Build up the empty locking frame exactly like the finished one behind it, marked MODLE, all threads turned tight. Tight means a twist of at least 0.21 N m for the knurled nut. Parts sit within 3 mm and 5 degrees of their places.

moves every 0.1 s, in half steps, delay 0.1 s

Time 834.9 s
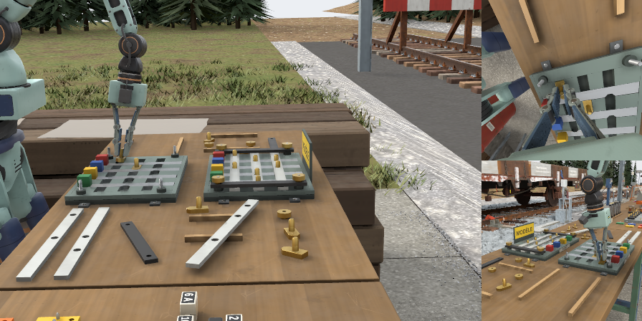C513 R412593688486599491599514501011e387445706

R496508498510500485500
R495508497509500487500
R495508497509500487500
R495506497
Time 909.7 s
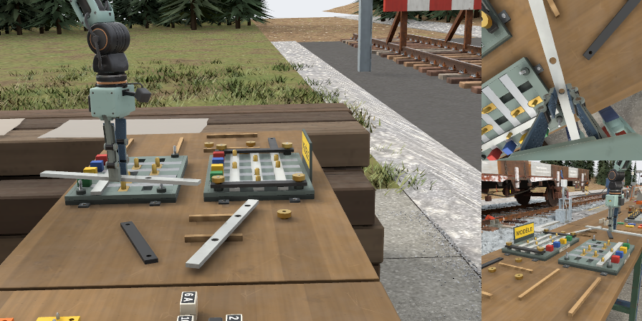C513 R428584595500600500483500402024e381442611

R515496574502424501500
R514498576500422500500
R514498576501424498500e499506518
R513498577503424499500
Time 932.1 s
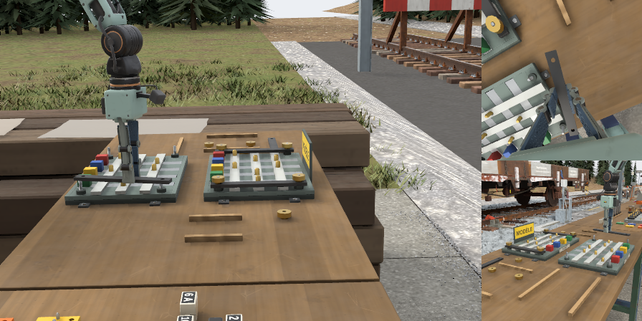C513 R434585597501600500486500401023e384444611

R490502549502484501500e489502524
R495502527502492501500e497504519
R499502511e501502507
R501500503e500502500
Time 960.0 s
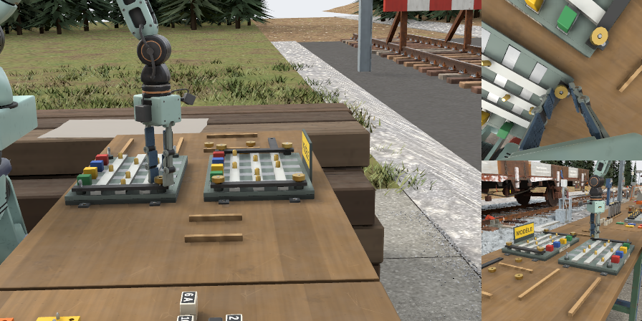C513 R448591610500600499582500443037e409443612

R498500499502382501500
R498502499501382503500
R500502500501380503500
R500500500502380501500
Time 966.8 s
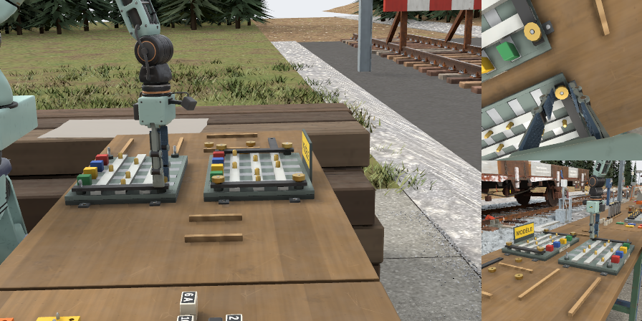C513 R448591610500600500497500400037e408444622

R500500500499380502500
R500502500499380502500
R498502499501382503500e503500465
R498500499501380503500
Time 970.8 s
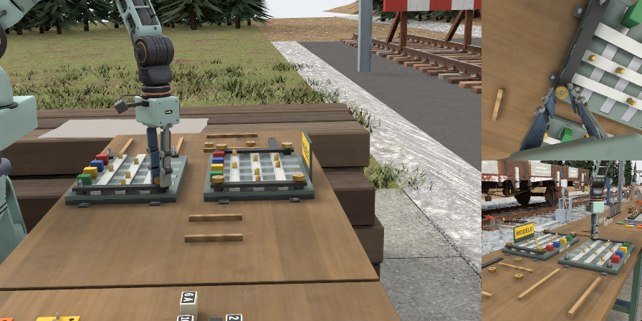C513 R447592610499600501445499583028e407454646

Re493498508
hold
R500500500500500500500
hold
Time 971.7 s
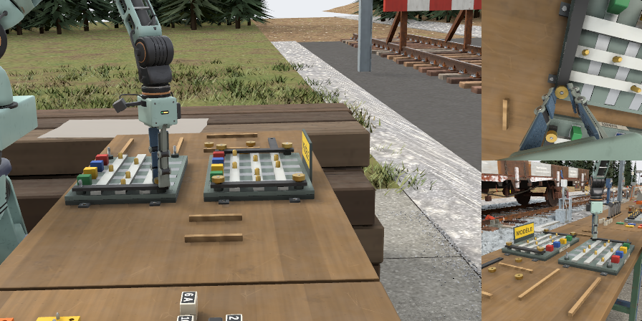C513 R447592610499600501454499589028e407456649

hold
hold
R500498500498476499500
R503496499498428499500
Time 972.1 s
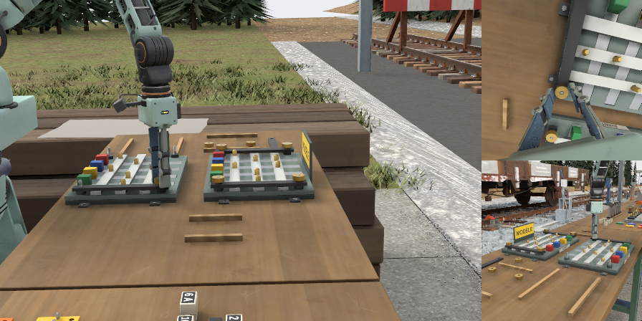C513 R447592610499600501452499588037e407456649

R503494499497394501500
R503496499499382502500
R500500500499382502500e505480457
R501502498501378503500
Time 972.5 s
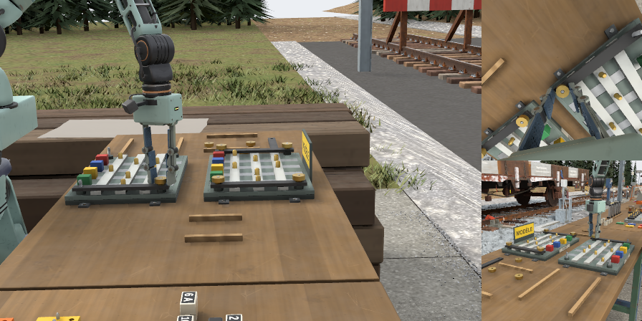C513 R448591610500600500404500530037e407451642

R498502499501378503500
R498500499499382502500
R497500501500382500500
R499500502501382503500
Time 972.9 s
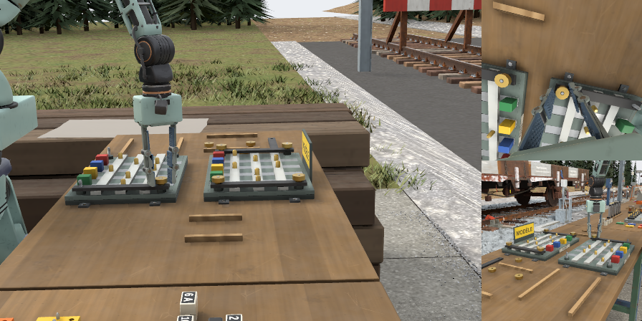C513 R448591610500600499418500443037e408447632

R500500500501380503500
R500502500501380503500e502492462
R498500499501380503500
R498500499500382500500
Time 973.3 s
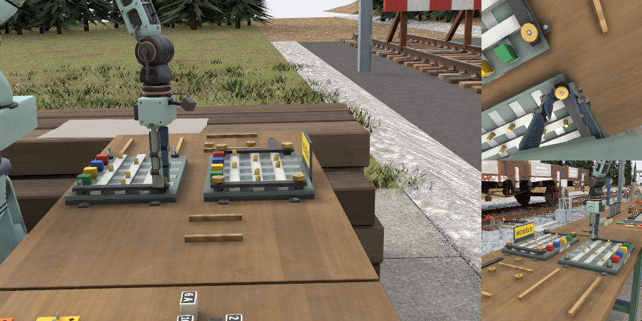C513 R448591610500600500494500400037e409445623

R500500500500382500500
R500502500501380503500
R500502500501380503500
R498500499501382503500
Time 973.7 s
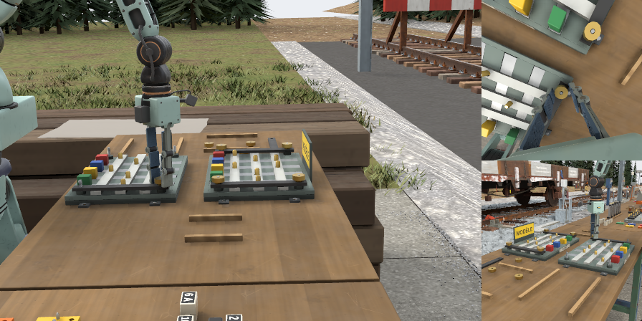C513 R448591610500600500574500433037e409443614

R497500501502382501500
R499502502502382501500
R498502499500382500500e504502468
R498502499500380500500
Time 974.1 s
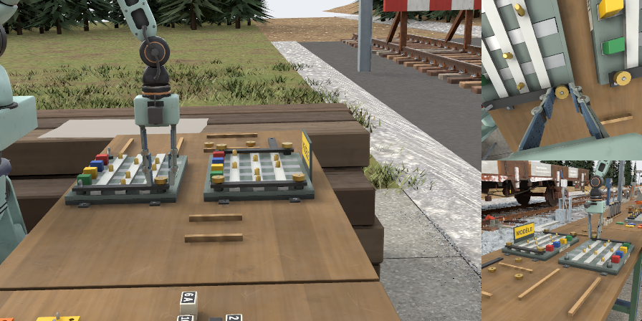C513 R448591610500600500599500516037e409443604

R499502502501382503500
R498502499501382503500
R500502500502404501483
R497502501500450500500
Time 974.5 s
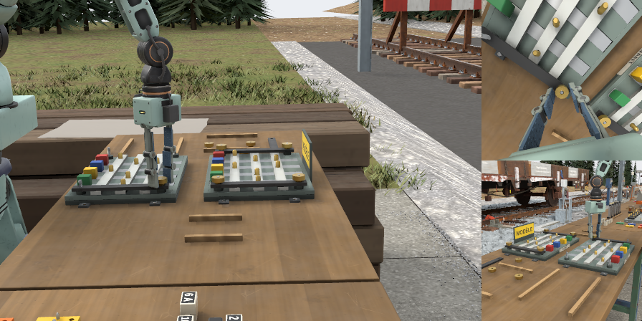C513 R448591610500600500552500586037e410444596

R497502501500486500500
hold
hold
R498502499
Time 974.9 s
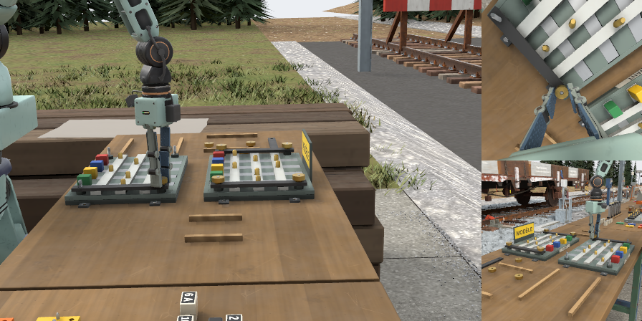C513 R448591610501600500539500592028e410444594

R498502499500524500500
R498502499500570500500
R498502499500606500500
R498502499498620499500e498496549
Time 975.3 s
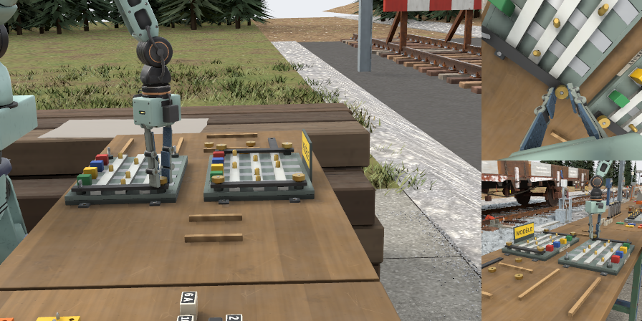C513 R448591610500600500567500574028e410444596

R498502499498604499500
R498500499498574499500
R498500499500552500500
R498500499500542500500
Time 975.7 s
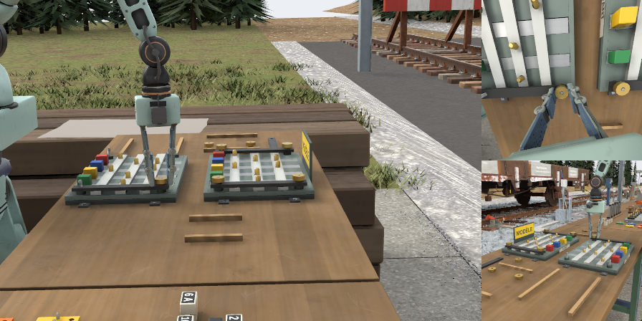C513 R448591610500600500598500518028e409443603

R498500499498542499500
R499500497498540499500
R499500497498556499500
R499500497498586499500
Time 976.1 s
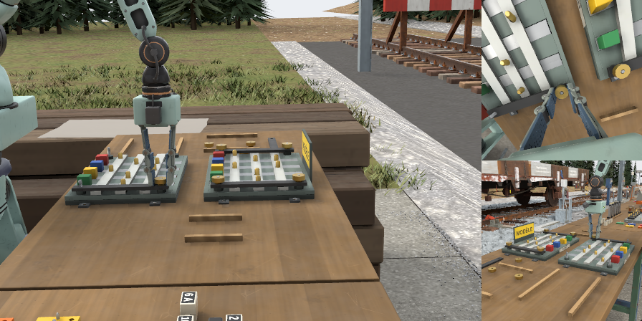C513 R448591610500600500599500488028e409443606

R501500498498596499500
R501500498498574499500
R501500498498550499500
R501500498498540499500e499500522
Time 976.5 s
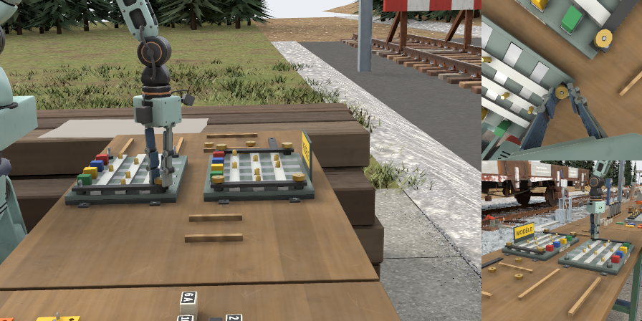C513 R448591610500600500576500435028e409443611

R501500498498540499500
R501500498498540499500
R501500498498554499500
R501498498499584497500
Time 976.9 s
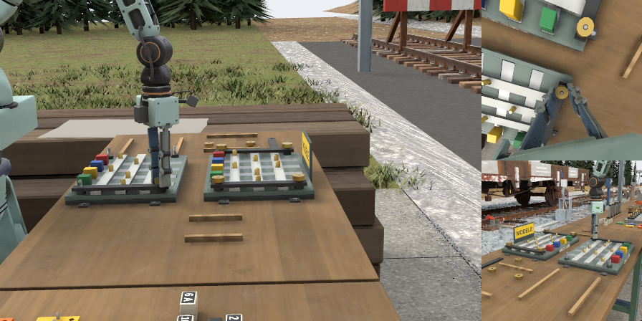C513 R448592610500600500552500415028e409444614

R501498498499608497500
R501498498498618499500
R503498499498618499500e496510554
R503498499498618499500
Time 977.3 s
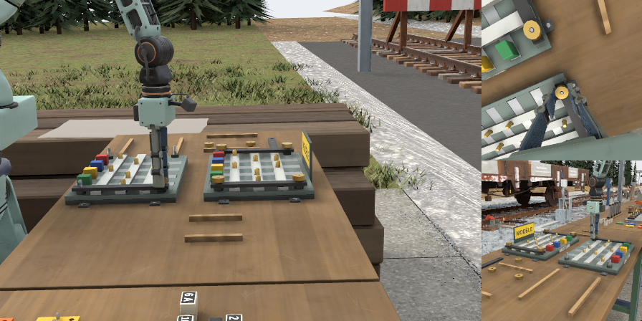C513 R448592610500600501476501403028e409444621

R504498497498610499500
R504498497498594499500
R504496497498574499500
R504496497498546499500
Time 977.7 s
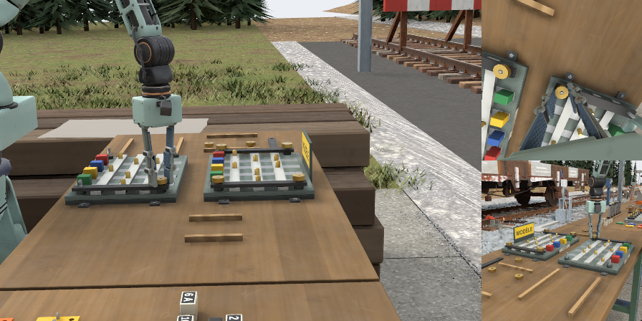C513 R448592610499600501416500446028e408447630

R503496499498526499500
R500500500500492500500
hold
hold
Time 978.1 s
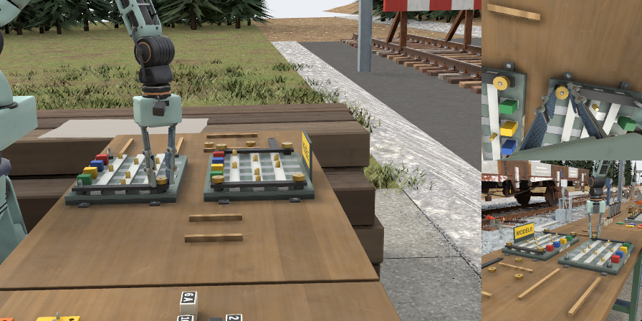C513 R448592610499600501411500454028e408447632

hold
hold
R499500502500524500500
R499500502498544499500
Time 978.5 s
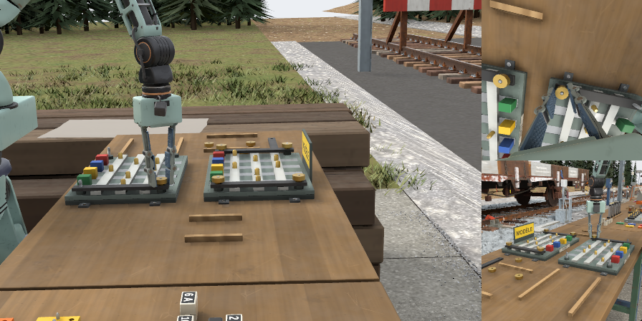C513 R448592610499600501411500455028e408447632

R500500500498534499500
hold
hold
R500500500501502498510
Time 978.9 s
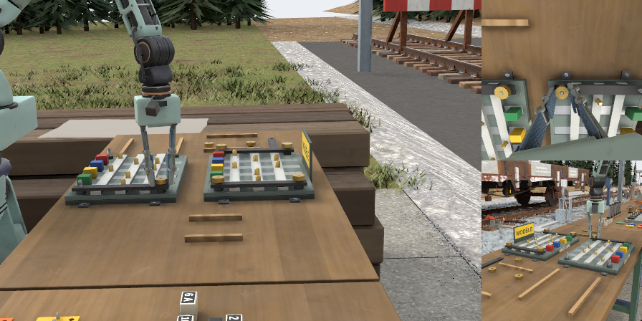C513 R448592610499600500404500472028e408448634

R500500500501502498508
hold
R500500500
R500496500
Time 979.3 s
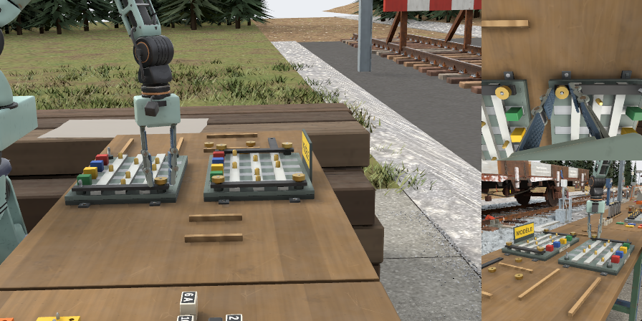C513 R448592610500600501404500473037e408448634

R500480500
R499464502
R499460502
R500468500
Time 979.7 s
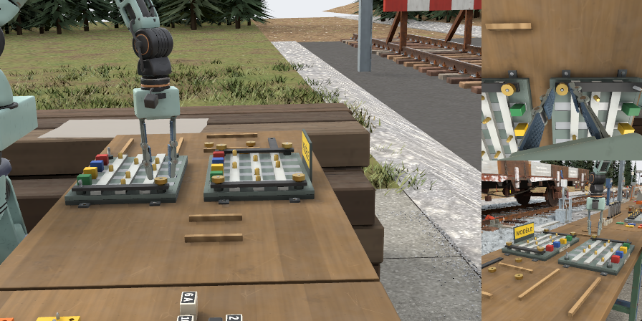C513 R448587610500600501404501473037e405445634

R500482500
R500494500
hold
hold
hold
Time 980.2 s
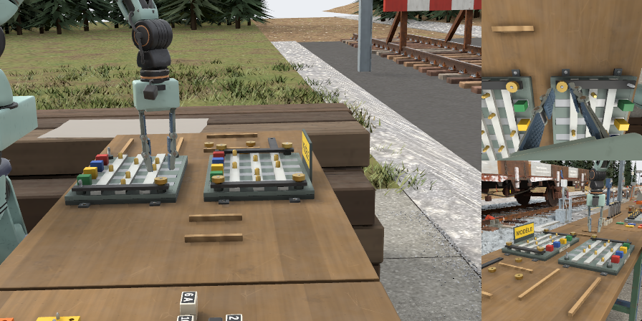C513 R448583610500600501404500473037e402443634

hold
B500502500
B500504500
R500500500 B500507500
B500511500
B500514500
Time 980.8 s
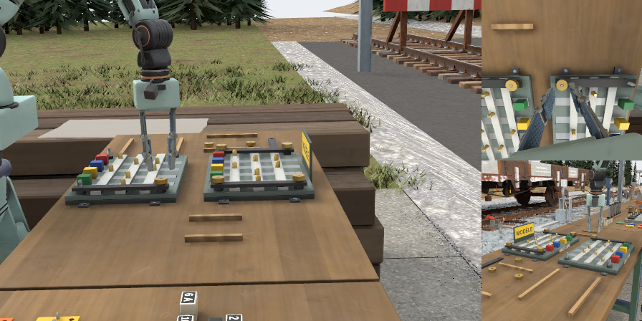C513 R448583611500600501404500473037e402443636

B500517500
B500520500
B501523500
B501525500
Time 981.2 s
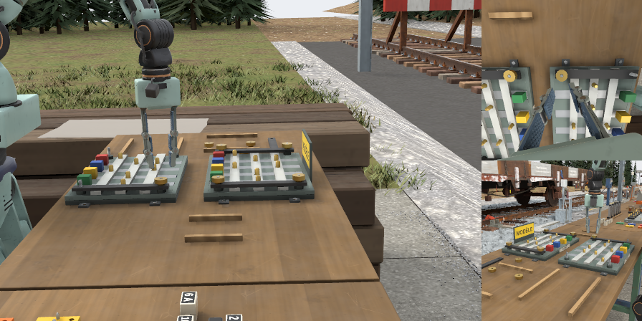C513 R448583618500600501404500473037e401443643

B500527500
B500530500
B500532499
B501533499
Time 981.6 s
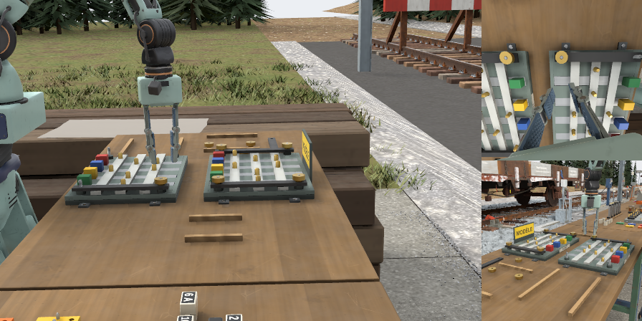C513 R447583630500600501404500473037e401443655

B501535500
B500537500
B500537500
B500539500
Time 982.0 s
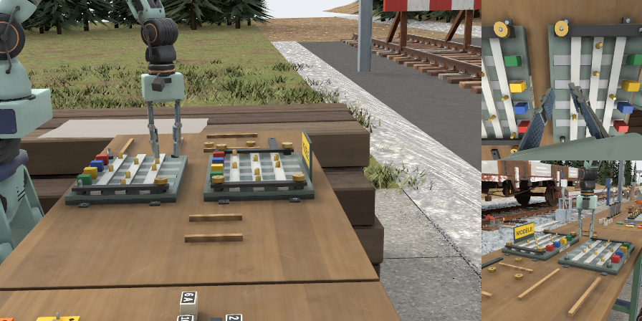C513 R447583645500600501404500473037e401443670

B501539500
B501540500
B501540500
B500539500
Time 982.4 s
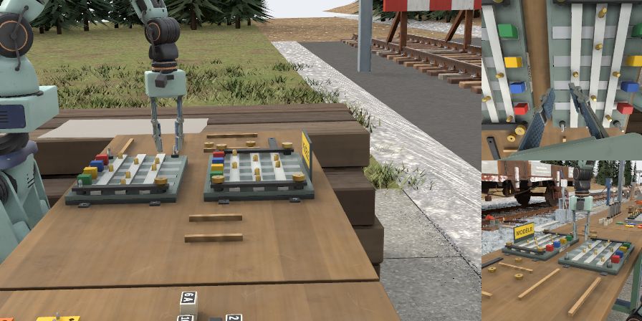C513 R447583662500600501404500473037e401443687

B500538499
B500538499
B501537500
B501536500
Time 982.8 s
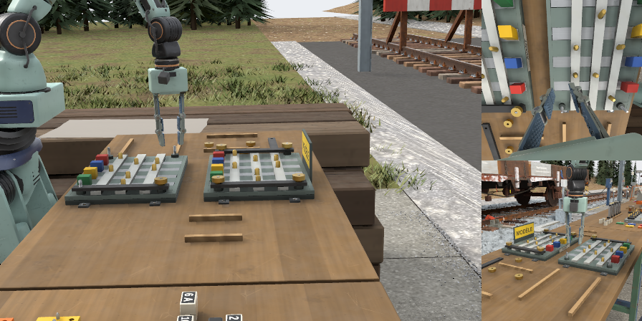C513 R447583679500600501404500474037e401443704

B501535500
B500534500
B500532500
B500529500
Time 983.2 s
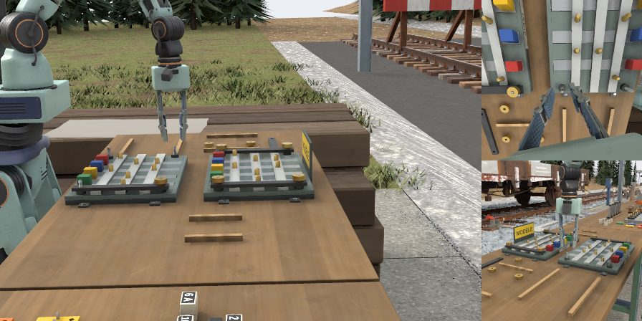C513 R447583694500600501404500474037e401443719

B500527500
B500525500
B501523500
B501520500
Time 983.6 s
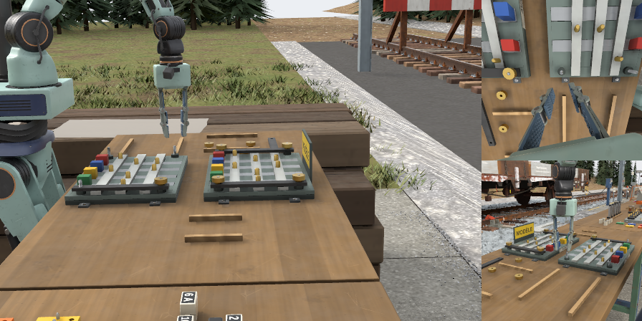C513 R447583706500600501404500474037e400443731

B500517500
B500514500
B500511500
B500507500
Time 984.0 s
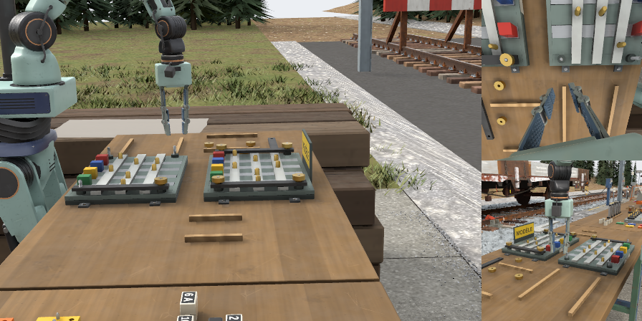C513 R446583714500600501404500474037e400443739

B500504500
hold
B500501500
B500501499
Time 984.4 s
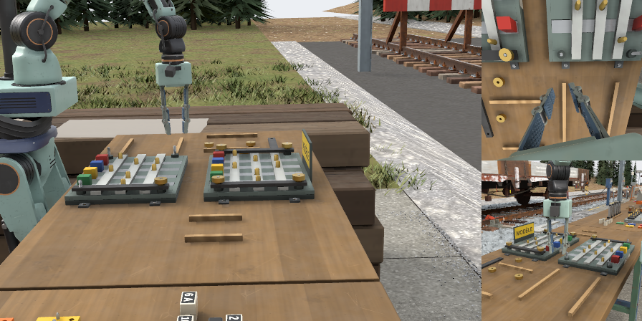C513 R447583716500600501404500474037e400443741

B500503499
B500504500
B500505501
B500505500
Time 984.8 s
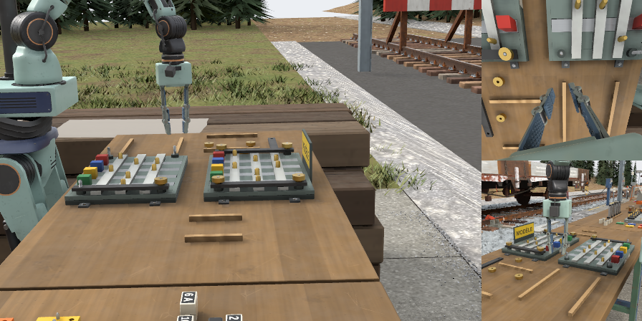C513 R447583717500600501404500474037e400443742

B500506500
B500507500
B500507500
B500508500
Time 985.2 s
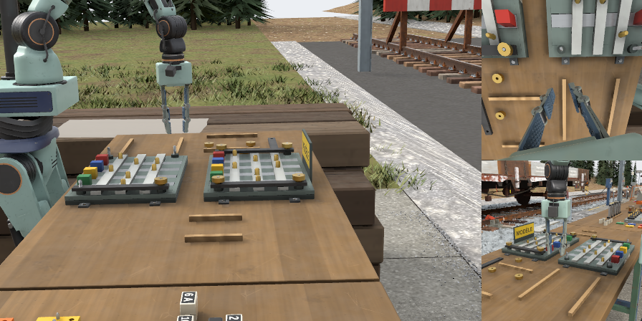C513 R446583720500600501404500474037e400443744

B500509500
B500509500
B501509500
B501510500
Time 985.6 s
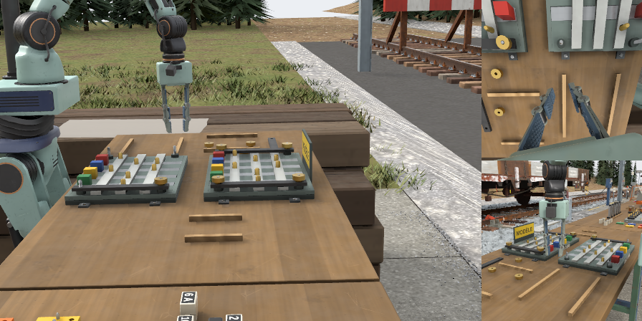C513 R446583723500600501404500474037e400443748

B500511500
B500511500
B500511500
B500511500
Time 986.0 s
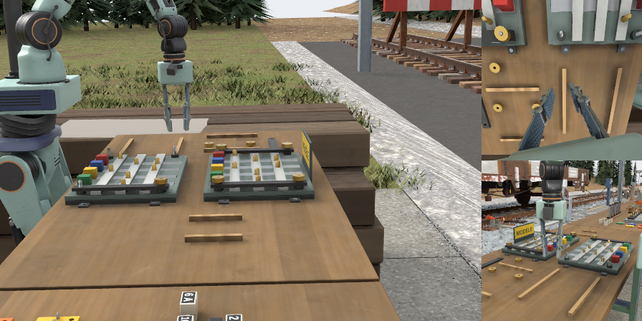C513 R446583728500600501404500474037e400443752

B500511500
B500511500
B500510500
B500510500
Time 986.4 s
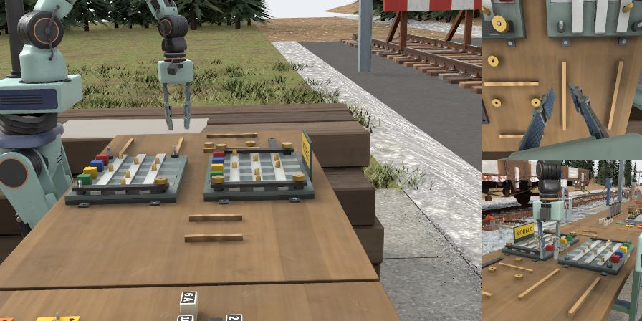C513 R446583733500600501404500474037e400443757

B500510500
B500510499
B500509499
B500508500
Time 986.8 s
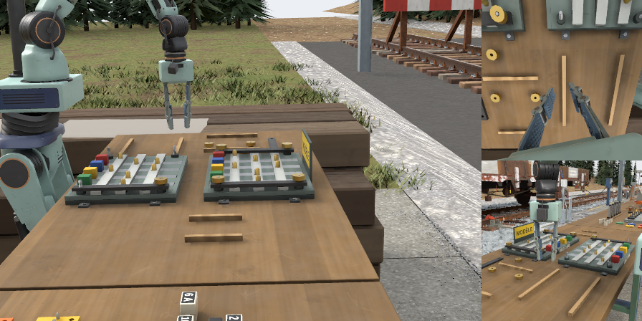C513 R446583737500600501404500474037e400443761

B500507501
B500507500
B501506500
B501506500
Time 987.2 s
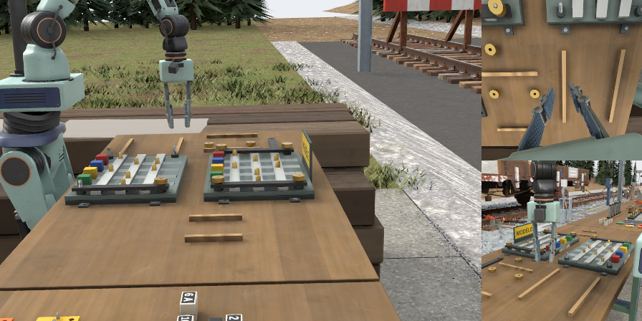C513 R446583740500600501404500474037e400443765

B500505500
B499504500
B500502500
B500502500
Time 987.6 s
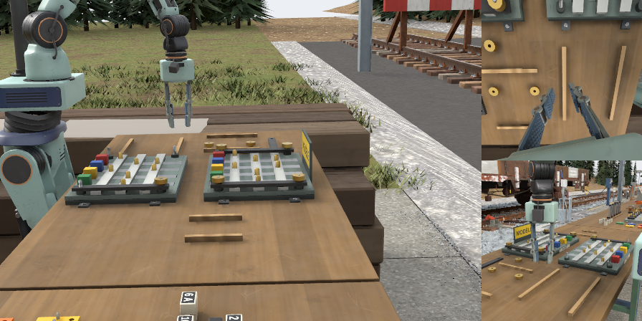C513 R446583742500600501404500474037e400443767

hold
hold
hold
hold
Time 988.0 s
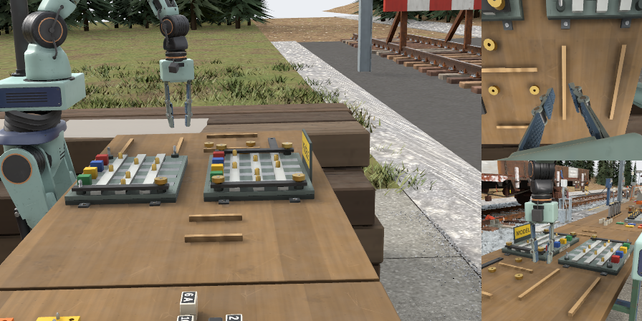C513 R446583743500600501404500474037e400443767

hold
hold
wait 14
R518500501500500500505
R538500502500502500500
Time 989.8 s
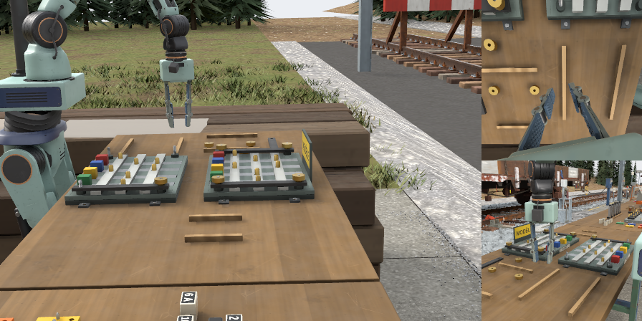C513 R446583743500600501404500474037e400443767

R564500503500504500500
R587500504500508500500
R605500504500510500500
R613500506498512499500
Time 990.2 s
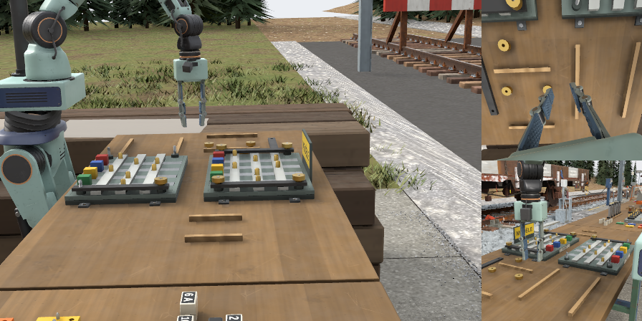C513 R459583743500600501403500477042e406449770

R617498506499512497500
R617500506501512498500
R614500504501514498500e556572498
R615502505499514497500
